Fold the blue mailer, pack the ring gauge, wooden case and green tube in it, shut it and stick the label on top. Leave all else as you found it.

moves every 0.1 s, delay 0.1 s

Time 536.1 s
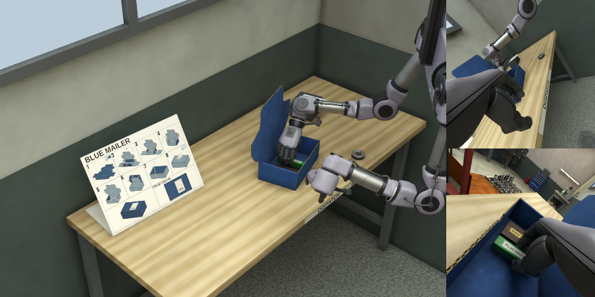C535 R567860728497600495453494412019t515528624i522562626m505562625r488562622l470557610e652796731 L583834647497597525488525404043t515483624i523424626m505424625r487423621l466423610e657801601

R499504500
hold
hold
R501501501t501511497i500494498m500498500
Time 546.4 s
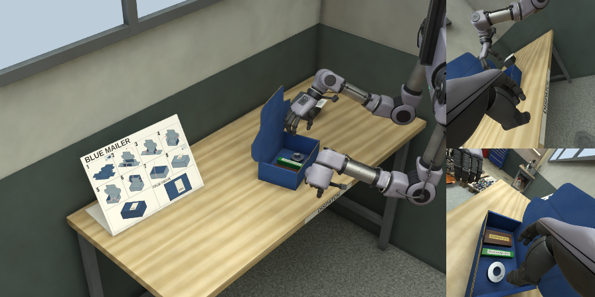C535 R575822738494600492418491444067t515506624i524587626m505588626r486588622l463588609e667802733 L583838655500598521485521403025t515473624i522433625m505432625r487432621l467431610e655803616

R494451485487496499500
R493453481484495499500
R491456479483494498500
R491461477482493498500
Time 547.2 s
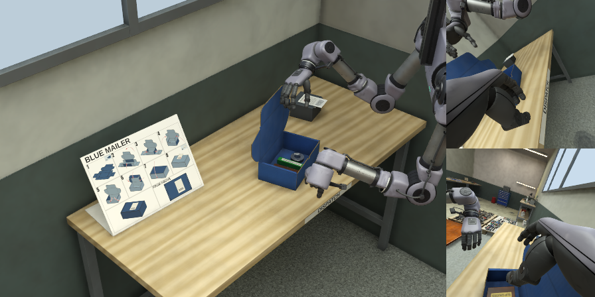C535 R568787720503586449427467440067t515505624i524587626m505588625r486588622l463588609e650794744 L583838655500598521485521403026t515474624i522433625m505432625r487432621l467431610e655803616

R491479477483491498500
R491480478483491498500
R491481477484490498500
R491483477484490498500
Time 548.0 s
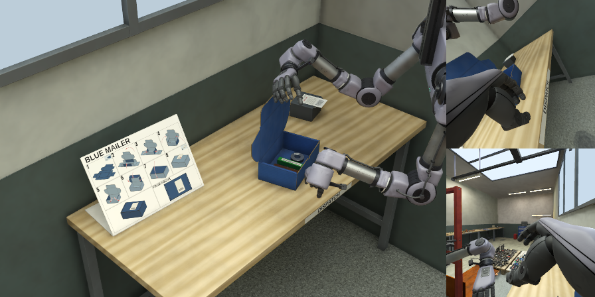C535 R561770700525555420441443442067t515505624i524587626m505588625r486588622l463588609e636786740 L583838655500598521485521403026t515474624i522433625m505432625r487432621l467431610e655803616

hold
hold
hold
hold
hold
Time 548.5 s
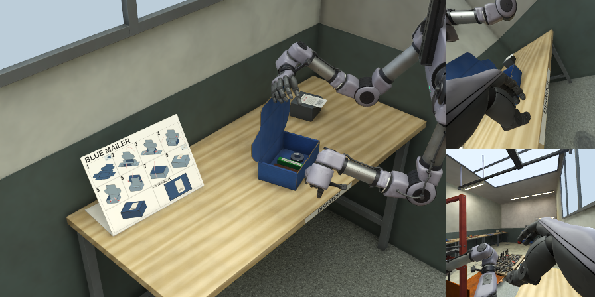C535 R561770698527553419443442443067t515505624i524587626m505588625r486588622l463588609e635786739 L583838655500598521485521403026t515474624i522433625m505432625r487432621l467431610e655803616

L499500500
R500501500
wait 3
B504500495
B514501483
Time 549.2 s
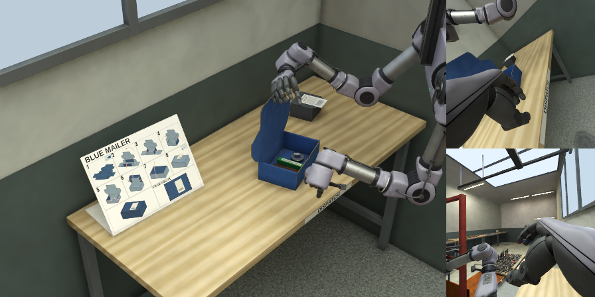C535 R561770699527553419442442443067t515505624i524587626m505588625r486588622l463588609e635786740 L583838656501598521484521403026t515474624i522433625m505432625r487432621l467431610e654803616

R498499501 L498500500 B528502466
B541503450
B550503440
B552503437
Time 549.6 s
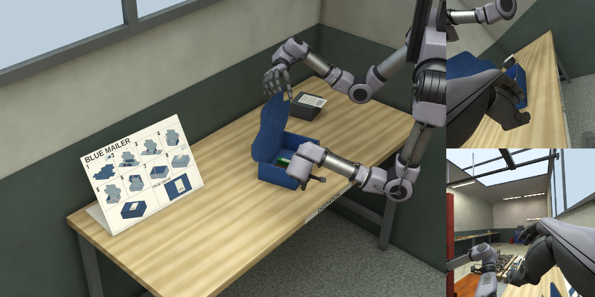C535 R551770715517553417436442450067t515505624i524587626m505588625r486588622l463588609e631786745 L568838669503598521473521406026t515474624i522433625m505432625r487432621l467431610e639803620

B550503440
R501500500500500500500 B542503448
B530502462
B516501479
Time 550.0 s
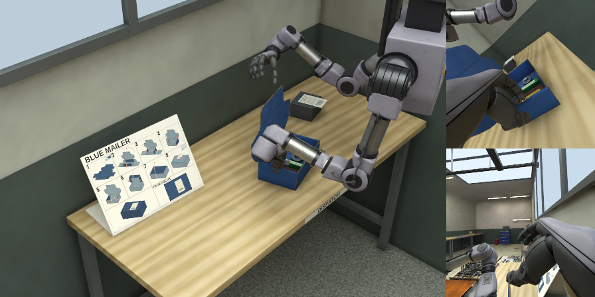C535 R539769741503553415429442461067t515505624i524587626m505588625r486588622l463588609e623786757 L548838693506598520458520412026t515474624i522433625m505432625r487432621l467431610e609803633

hold
hold
hold
hold
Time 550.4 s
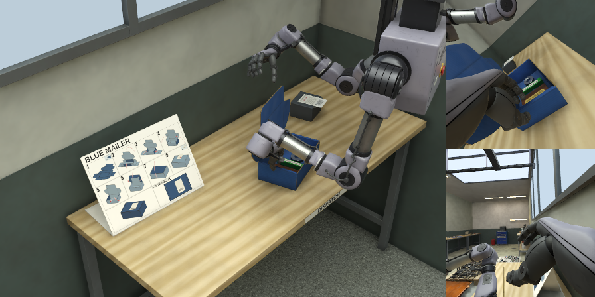C535 R539770743501553415428442463067t515505624i524587626m505588625r486588622l463588609e623786760 L547838695507598520456521413026t515474624i522433625m505432625r487432621l467431610e604803636

hold
hold
R500501500t500501500i500501500 L500500501
R500507500t500504500i500497500m500496500r500497500l501496500 L501503505499501500500
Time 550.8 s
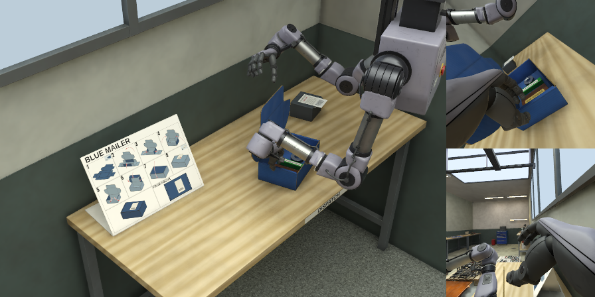C535 R539770744501553415428442463067t515506624i524588626m505588625r486588622l463588609e623786760 L547838696507598520456521413026t515474624i522433625m505432625r487432621l467431610e604803636

R500514499t500508500i499494500m500493500r501493500l502492500 L503505510498501500500
R501518499t500510500i499490500m500490500r501490500l502490500 L505506512498502499500
R501516500t500510500i499490500m500490500r501490500l501496500 L505505510498502499500
R500510500i500497500m500499500r500495500l501497500 L502503506
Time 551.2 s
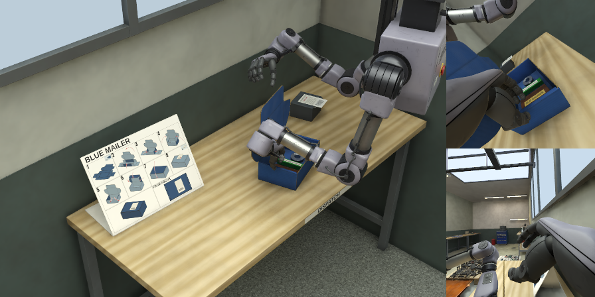C535 R539776743501553415428442463048t515516624i523578626m505578625r486578622l465578609e624787759 L549841700508598517454519413026t515474624i522433625m505432625r487432621l467431610e605803643

Rt500499500i500499500m500500501r500499500l500499500
Rt501500500i500498500m500498500r500498500l501497500 L500500500
Rt500503500m500499500
Rt501516498i499491499m500496499
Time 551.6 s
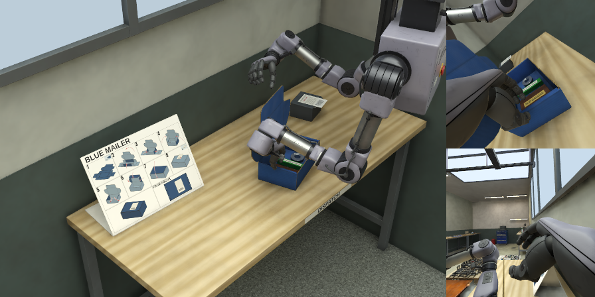C535 R539777743501553415428442463045t515517624i523576626m505577625r487576622l466576609e624787759 L549841700508598516454518413026t515474624i522433625m505432625r487432621l467431610e605803644

Rt500502500i500499500m500498500
Ri500501500
hold
hold
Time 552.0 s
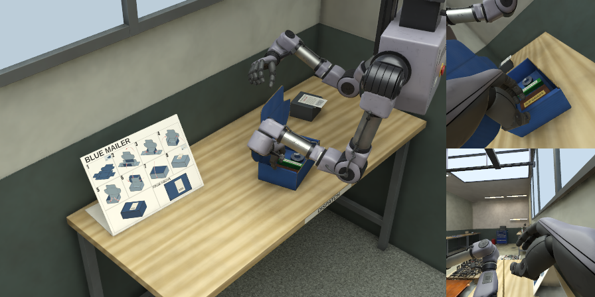C535 R539777743501553415428442463038t515521624i523574626m505574625r487574622l466575609e624787759 L549841700508598516454518413026t515474624i522433625m505432625r487432621l467431610e605803644

R501499499 L501500500
Rt500499500
hold
hold
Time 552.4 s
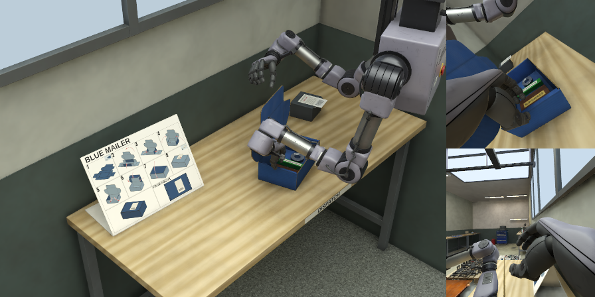C535 R540777743501553415428442463040t515520624i523574626m505574625r487574622l466575609e624787759 L550841700508598516454518413026t515474624i522433625m505432625r487432621l467431610e605803644

R500506500 L496514502498500501500i500501500m500502500r500501500l501503500
R500512500 L492528503496500502500t500497500i500505500m500505500r500504500l501506500
R500513500 L492531504l501506499
R500511499 L495524502t500497500i500505500m500505500r500504500l501507499
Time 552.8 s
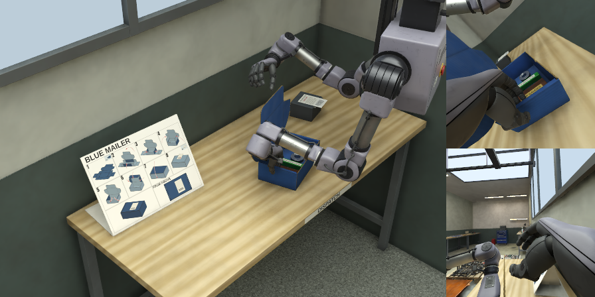C535 R540780743501553415428442463040t515519624i523574626m505574625r487574622l466575609e625788758 L547848701507599513453515413022t515473624i522435625m505435625r488434621l468435610e604802646

R500511499 L497514500t500497500i500505500m500505500r500504500l501506500
R500510500 Li500505500m500505500r500504500
R500508500 L500501500t500497501i500505500m500505500r500504500l500499500
R500506500 Lt500497501i499505500m500505500r500504500
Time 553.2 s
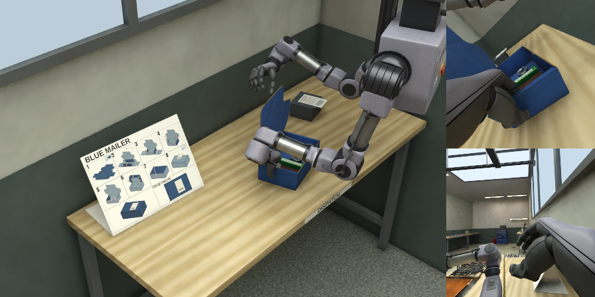C535 R540785743501553415428442463040t515519624i523574626m505574625r487574622l466575609e625788758 L546854702506599513453515413013t515469624i521441626m505441625r488439621l469440610e603802647

R500505499 Lt500496500i500501500m500500499r500504500
R501504499 Lt500494500r500504500
R503502498 Lt500494499m500499499r500499500
R506501496 Lt500495500r500499500
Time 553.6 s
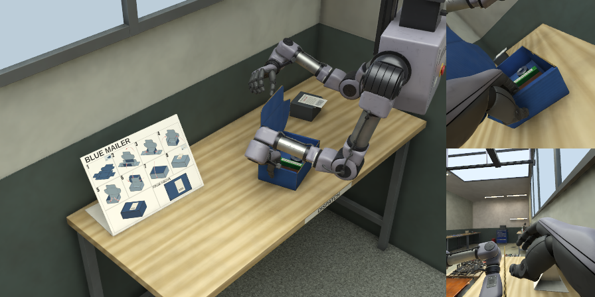C535 R540787743501553415428442463040t515519624i523574626m505574625r487574622l466575609e626789757 L546854702506599513453514413008t515464625i521442626m505441625r488442622l469438609e603802647

R510501495 Lt501491496i499508497m500503499r500503499
R513501493500500501500 Lt502481492i499514495m500506498r500504498l500501500
R517501491501500502500 Lt503473487i498518493m500509497r500506498
R521502489501499502500 Lm500508497
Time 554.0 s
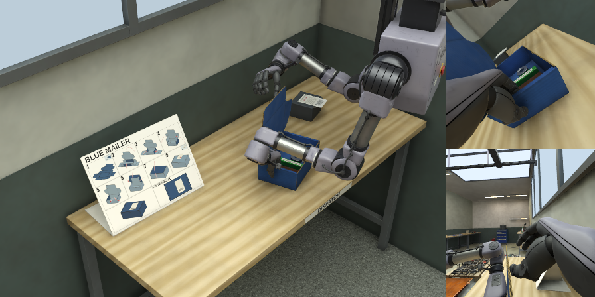C535 R546787740500553415429441462040t515519624i523574626m505574625r487574622l466575609e631793754 L546854702506599513453514413004t515462624i521443625m505442625r488442621l469439609e603802647

R524503488501499503500 Ll500501500
R527503487502500504500
R528506485504500508500 Lt504474488l500502500
R529510485505500511500
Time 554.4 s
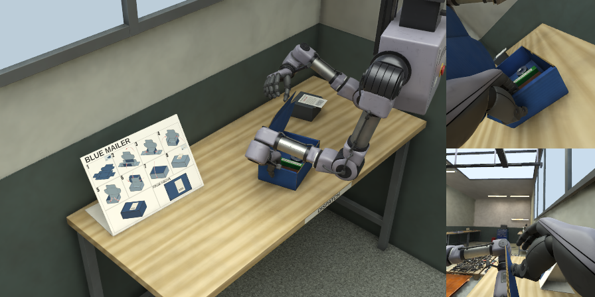C535 R556789734496557418433437460038t513521624i523574626m505574625r487574622l466575609e642798749 L546854702505599514453515413004t514462624i521443626m505442625r488442622l469440609e603802647

R527515486506500514500t503497501
R522519488507499514500t504496501
R516522490508499515500t504495501
R511525493508500516500t504494501
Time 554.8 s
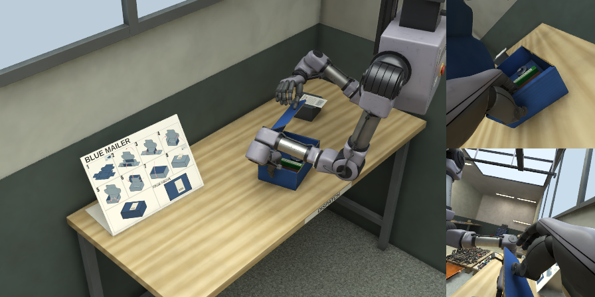C535 R565795730485563424446431453036t514523624i523574626m505574625r487574622l466575609e651801744 L546854702505599514453515413004t514462623i521443626m505442625r488442622l469440609e604802647

R502527498508500517500t503493501
R494527502508499517500t502492501 Lt506474488m500508496l500502499
R487526506508500517500t501492501
R484522507508500515500t499492501
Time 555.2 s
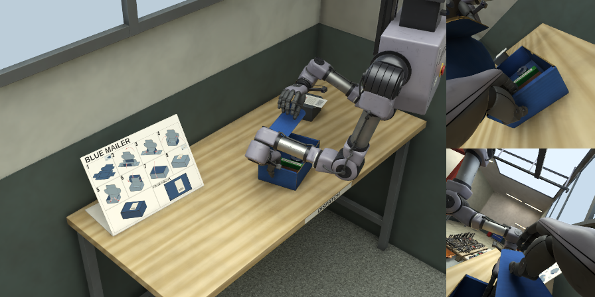C535 R563806730467566433466425443038t518522624i523574626m505574625r487574622l466575609e655803741 L546854702506599513453515413004t515462624i521443626m505443625r488442622l469440609e603802647

R491509504504500506500t498492501 Ll499500500
R500496500499500497500t497491501
R505487498496500491500t497492500
R505482498494500488500t497494500
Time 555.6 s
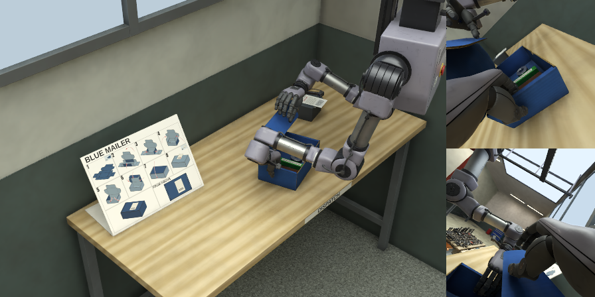C535 R562807731466567434468426441042t517518625i523574626m505574625r487574622l466575609e654802742 L546854702506599513453514413004t515462624i521443626m505443625r488442622l469440609e603802647

R501480499493500487500t497495500
R497480501493500487500t497497500
R493479504494500488500t498499500
R491480505494500488500
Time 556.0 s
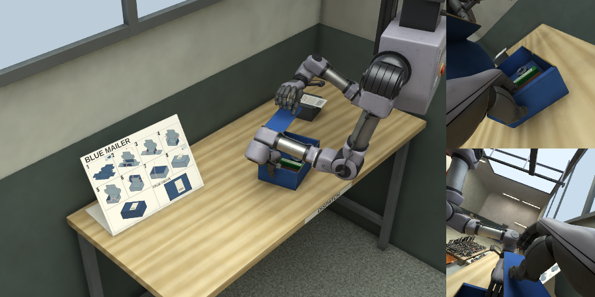C535 R562797731480565427452428450045t514515625i523574626m505574625r487574622l466575609e650801744 L546854702506599513453514413004t515462624i521443626m505443625r488442622l469440609e603802647

R493487503496500492500t499501500
Rt500502500
Rt501504500 Ll499501500
Ll499501500
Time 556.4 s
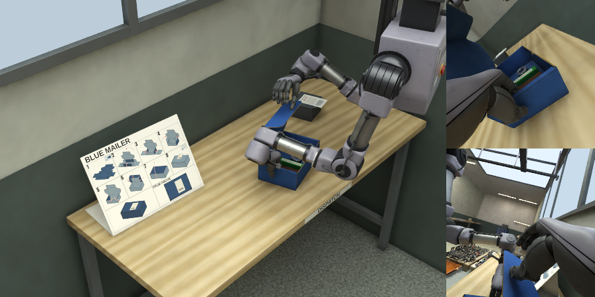C535 R561794732484563424447430452043t514517625i523574626m505574625r487574622l466575609e648801745 L546854702506599513453514413004t515462624i521443626m505443625r488442622l469440609e603802647

Ll499501500
Lt505474488l499501500
Ll499501500
R499498500t500503500i500498500m500498500r500497500l500499500 Lt504480492i499513495m500506497r500504499l499501500
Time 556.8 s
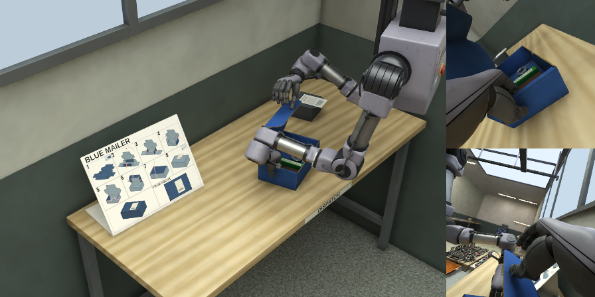C535 R561794732484563424447430452041t515519625i523574626m505574625r487574622l466575609e648801745 L546854702506599513453514413004t515462624i521443626m505443625r488442622l469440609e603802647

R495488502499500498500i500499500m500499500r500496500l501496500 L500498499t501493498i500504499m500502499r500501500
R491478507498500496500t501510498i500495499m500498499 L501497500t500501500i500499500m500499500r500499500l500499500
R493478517497503492500t502519495i499490498m500495499 L502494500
R499483528496506488500t500501500i500498500m500498500 L503489499i500499500m500499500r500499500l500498500
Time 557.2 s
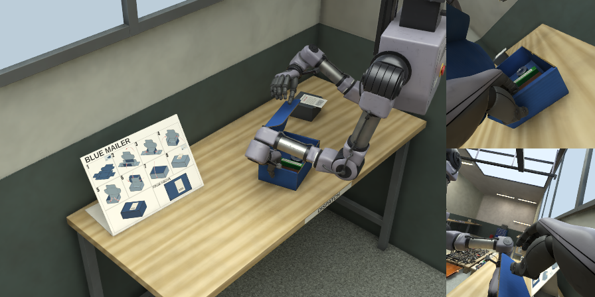C535 R558787735487562423442432455026t516529623i522569625m505571625r487571622l467572609e645799750 L547853702506599513453514413008t515464624i521442626m505441625r488441622l469439609e604802647

R510491539496509487500t500502500i500499500m500499500 L507482496t500500499m500499500r500499500
R519496547497511489500t499490502i500504501m500501501 L509476493500499499500t500502500i500497500m500497500r500497500l499497500
R524499551497511490500 L509471483500497497500t500507500i501492499m500494500r499494500l499494500
R523501549496512490500 L506471473499494495500t500510501i501489499m500491500r499492500l498492500
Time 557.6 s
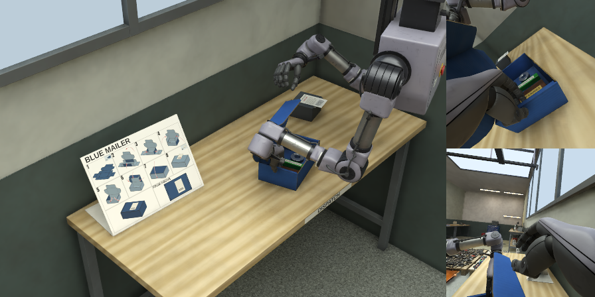C535 R565784755486560422425442468030t515525624i523570625m505571625r487570622l467572609e659796771 L550842698507599513456515412014t515467624i522438626m505438625r488438622l468436609e607803642

R520503544495513490500 L498479468499490491500t500510500m500491500r499491500l498491500
R518505540494513489500 L493489468499486488500m500495500l499495500
R515511536492514489500 L489494469499485487500i500499500r500497500l500499500
R512517531491514490500 L489496472500485487500t500501500
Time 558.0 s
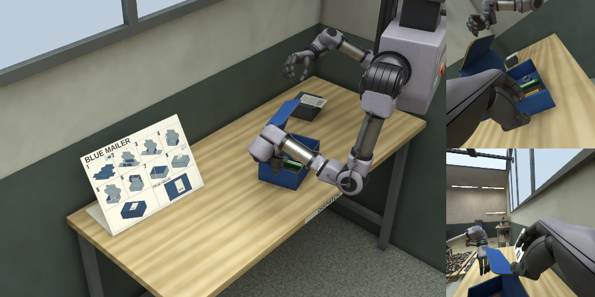C535 R573786772479556420412453490032t515523624i523570625m505571626r487570622l467572609e678786786 L548836685520597514475519405031t515476624i523429625m505430625r487429622l467428609e602801622

R510523526491514490500 L490497475501485487500
R507526521490514491500 L491497478501485487500
R503527513490514492500 L492496484501485487500
R501528505490514493500 L491495490501485488500
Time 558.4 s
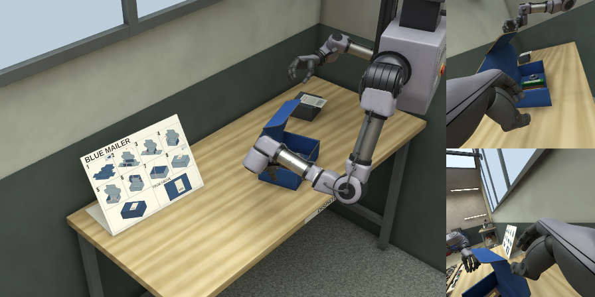C535 R576796781469547417407465515032t515523624i523570625m505571626r487570622l467572609e688784787 L544834676535592520501522402032t515477624i523430625m505430625r487429622l467429609e597796606

R499532502489515494500 L488494495501485488500
R498536500488515495500 L484494499502485488500
R498537500488515496500 L480494502503485488500
R498537500489514496500 L477494504504486488500
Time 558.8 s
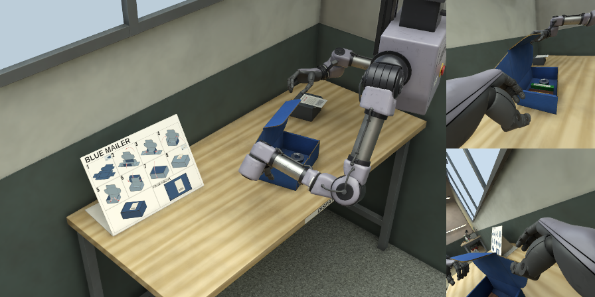C535 R575810782454535418411477540032t515523624i523570625m505571626r487570622l467572609e692789778 L538831675545584532526521406032t515477624i523430625m505430625r487429622l467429609e593793601

R499532499491512497500 L477494505504486488500
R499523499493509498500 L477494506505485489500
R499513500496505499500 L480495506506485489500
L482496505506485489500
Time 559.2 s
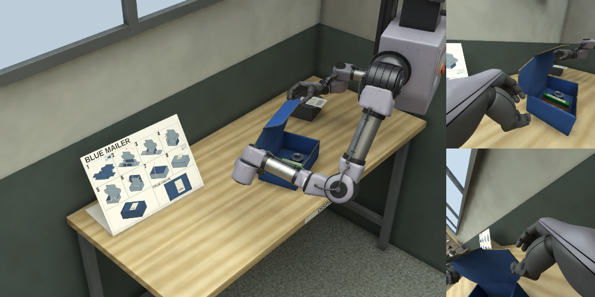C535 R574821782444527422417485554032t515523624i523570625m505571626r487570622l467572609e692793770 L529828679551572548550521416032t515477624i523430625m505430625r487429622l467429609e589791602

L487495504507486490500
L491495504508486490500
L495496504508486490500
L497495505509486490500
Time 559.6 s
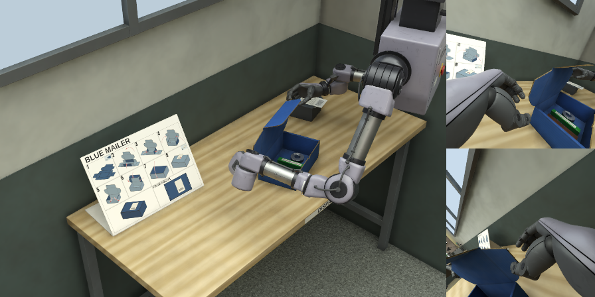C535 R574821782444527422417485554032t515523624i523570625m505571626r487570622l467572609e692793770 L524826681549558565569519431032t515477624i523430625m505430625r487429622l467429609e590791600

L499495506510486490500
L500495507510486491500
L501495508511486491500
L501495508511487492500
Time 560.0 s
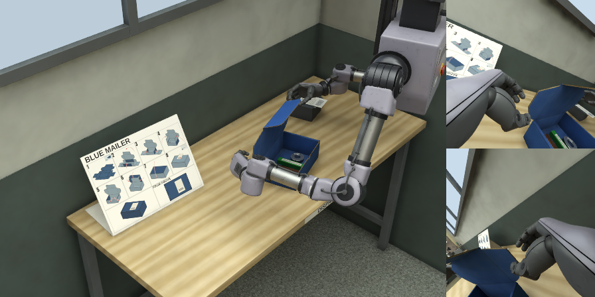C535 R574821782444527422417485554032t515523624i523570625m505571626r487570622l467572609e692793770 L524823685541540582585517449032t515477624i523430625m505430625r487429622l467429609e596792598

L501497507510489494500
L502498506508491496500
hold
hold
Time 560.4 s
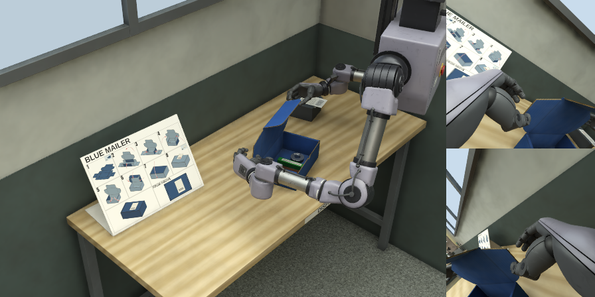C535 R574821782444527422417485554032t515523624i523570625m505571626r487570622l467572609e692793770 L524821687532528590591516463032t515477624i523430625m505430625r487429622l467429609e600793598

L499499500
hold
hold
hold
R498500498 L500500503500499499500
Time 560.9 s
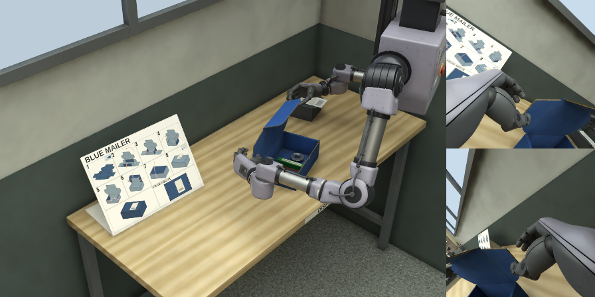C535 R574821782444527422417485554032t515523624i523570625m505571626r487570622l467572609e692793770 L524821687532528590591516462032t515477624i523430625m505430625r487429622l467429609e600793598

R495500495499500499500 L501500506
R493500491499500498500 L504500509499499498500
R493500487499501498500 L506500511499499498500
R492499484499501498500 L508500516499499498500
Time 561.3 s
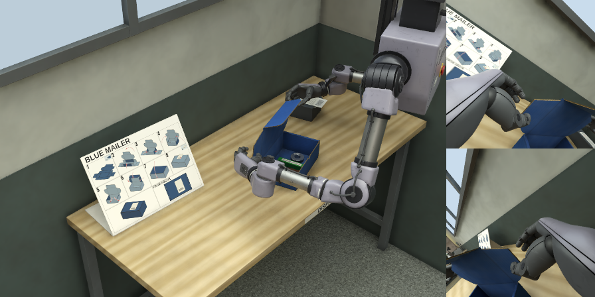C535 R572821780444528422417486554032t515523624i523570625m505571626r487570622l467572609e690795768 L525821690532528591592514463032t515477624i523430625m505430625r487429622l467429609e602794600

R492500483499501498500 L509500518499500498500
R494500489 L506500513
R498500495
hold
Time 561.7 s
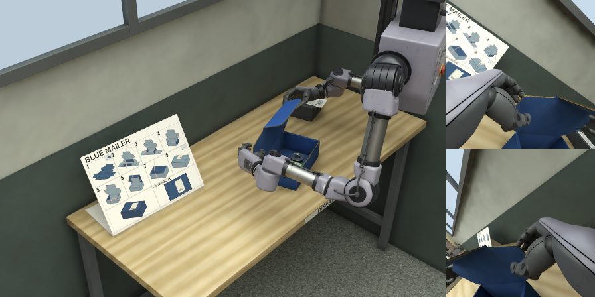C535 R569821774444528422418489556032t515523624i523570625m505571626r487570622l467572609e688798760 L528821696532529590593511464032t515477624i523430625m505430625r487429622l467429609e606798606

R500500500
Rt500502500i500498500m500498500r500497500l500498500 Lt500499500i500501500m500502500r500503500l500502500
Rt500505500i500495500m500494500r501494500l501495500 Lt500496500i500504500m500505500r501506500l501505500
Lt500496500
Rt500504500i500495500m500494500r501494500l501495500 Lt500496500i500504500m500505500r501506500l501505500
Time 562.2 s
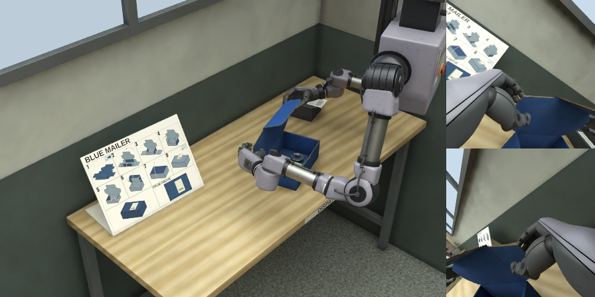C535 R569821773444528422418489556026t515526624i522567625m505567626r488566622l467568610e688798760 L528821696532529590592511464027t515474624i522432625m505433625r487433622l468432609e606798606

Rt500503500i500495500m500494500r501494500l501495500 Lt500496500i500504500m500505500r501506500l501505500
Rt500503500i500495500m500494500r501494500l501495500 Li500504500m500505500r501506500l501505500
Rt500503500i500495500m500494500r501494499l501494500 Lt500496500i500504500m500505500r501506500l501505500
Rt500504500i500495500m500494500r501494499l501494500 Lt500497500i500504500m500505500r501506500l501505500
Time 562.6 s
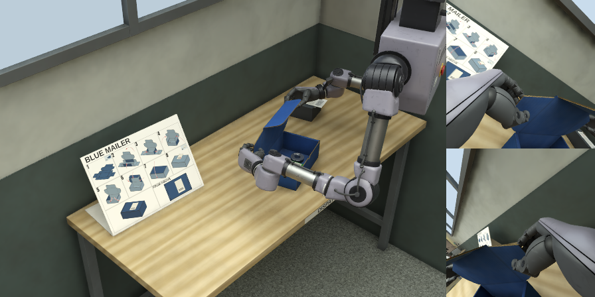C535 R569820773444528422418489556016t515530624i522561625m505560626r488559622l469562610e688798760 L528821696532529590592511464017t515470624i522437625m505439625r488440622l469438609e606798606

Rt500504500i500495500m500494500r501494500l501494500 Lt500496500i500504500m500505500r501506499l501505500
Rt500504501i499494500m500494500l501494500 Lt500496500i500504500m500505500r501506499l501505500
Rt500504500i499494500m500495499r500496500l501495500 Lt500496500i500505500m500505500l501505500
Rt500505500i500495500 Lt500496500i500505500m500505500l501504500
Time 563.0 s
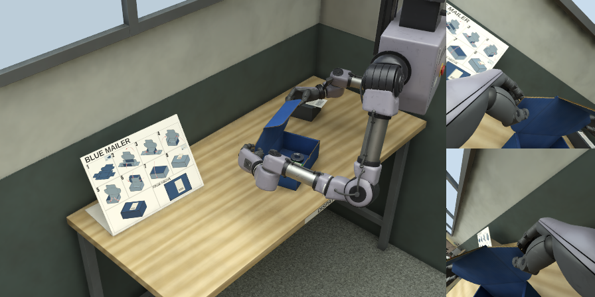C535 R569820773444528422418489556005t515534625i521555626m505553626r489553622l470555610e688798760 L528821696532529590592511464007t515465624i521442625m505445625r489447622l470444609e606798606

Rt500506500 Lt500496500i500505500r500501500
Rt500505499i500497499r500497500l501497500 Lt500501500i500505500
Rt501511496i499494497m500496498r500498499l501496500 Lt500496499i500501499m500502499l501503500
Rt502518492i499490495m500494497r500496498 Lt501488496i500504498m500504498r500502499
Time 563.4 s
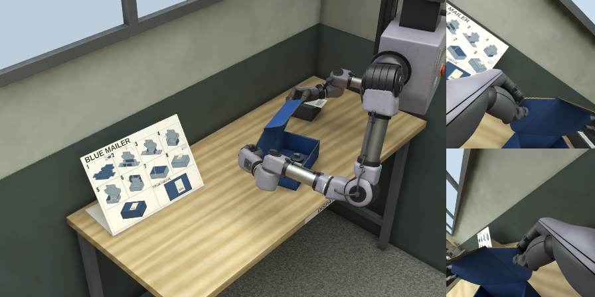C535 R569820774444528422418489556000t515537625i521552626m505552626r489551622l471551610e688798761 L528821696532529590592511464001t515464625i521447626m505448626r489448622l471447609e606798606

Rt503520492i499490496m500494497r500496498 Lt502481493i499507496m500505497r500503499l501503500
Ri499489496m500493497 Lt502481493m500506497
R501500500500501500500 L501500500500498499500i499508497m500507497l500502500
R504501497499508499500 L505500498500492499500r500504498
